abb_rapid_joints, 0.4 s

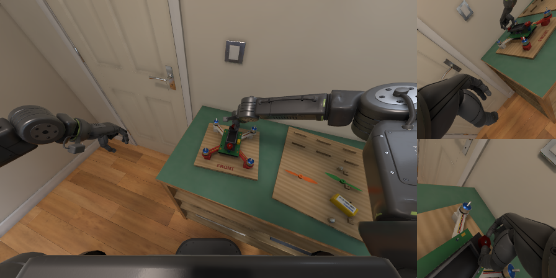R joints 99 33 -118 96 56 -52 79, 599 -120 94, 0 0 -100, 100 4 0, 10, tips 11 24 90, 14 55 92, 5 38 53, -8 36 47, -18 35 42. L joints 121 92 -122 126 85 -53 7, 429 317 172, 0 0 -100, -87 50 0, 32, tips 13 -17 104, 20 -62 105, 5 -62 105, -8 -34 55, -18 -32 50. Torso joints 756. Base. Head 0 50. Camera 131 2 562, 64 0 -77, 0 -100 0
T_ROB_R: MoveAbsJ [99.0,32.7,-118.0,95.7,55.6,-52.0,78.8], vmax, fine, tool0;
T_ROB_R: g_MoveTo 9.8;
T_ROB_R: Set_thumb [11.3,23.8,90.3];
T_ROB_R: Set_index [14.4,54.9,92.1];
T_ROB_R: Set_middle [5.3,37.6,52.8];
T_ROB_R: Set_ring [-8.5,36.1,47.0];
T_ROB_R: Set_little [-18.3,35.1,42.4];
T_ROB_L: MoveAbsJ [120.7,91.5,-121.6,126.3,84.6,-52.7,6.5], vmax, fine, tool0;
T_ROB_L: g_MoveTo 32.4;
T_ROB_L: Set_thumb [12.8,-16.7,104.1];
T_ROB_L: Set_index [20.3,-61.5,105.2];
T_ROB_L: Set_middle [4.9,-61.8,104.9];
T_ROB_L: Set_ring [-8.5,-33.7,55.5];
T_ROB_L: Set_little [-18.1,-32.5,50.0];
Set_torso [756.4];
Set_base [0.0,0.0,0.0];
Set_head [0.1,49.9];

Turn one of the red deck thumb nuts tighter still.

T_ROB_R: MoveAbsJ [99.0,32.8,-118.0,95.5,55.8,-51.5,77.8], vmax, fine, tool0;
T_ROB_R: g_MoveTo 14.7;
T_ROB_R: Set_thumb [10.2,20.8,90.1];
T_ROB_R: Set_index [13.3,58.6,92.0];
T_ROB_R: Set_middle [5.4,37.6,52.7];
T_ROB_R: Set_ring [-8.9,35.7,46.6];
T_ROB_R: Set_little [-17.7,34.3,43.0];
T_ROB_L: Set_thumb [12.9,-16.5,104.2];
T_ROB_L: Set_index [20.3,-61.1,105.1];
T_ROB_L: Set_ring [-8.5,-33.8,55.6];
T_ROB_L: Set_little [-18.0,-32.3,49.4];
Set_base [-0.1,-0.1,0.0];
